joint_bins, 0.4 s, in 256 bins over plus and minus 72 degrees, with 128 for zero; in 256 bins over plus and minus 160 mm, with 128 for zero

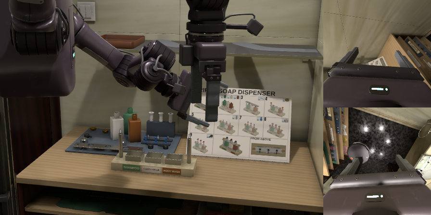R joints 0 135 -5 104 -71 42 109, 390 -471 493, 0 0 -100, 0 -100 0, 110. L joints 50 7 -67 103 -71 -103 -129, 523 -59 375, 90 7 -43, -43 -6 -90, 110. Torso joints 883. Base. Camera 195 -1261 721, 14 95 -28, 99 -15 1

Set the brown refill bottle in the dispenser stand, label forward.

128 128 128 128 128 128 128 255 125 128 134 128 131 130 130 255 128 128 128 128
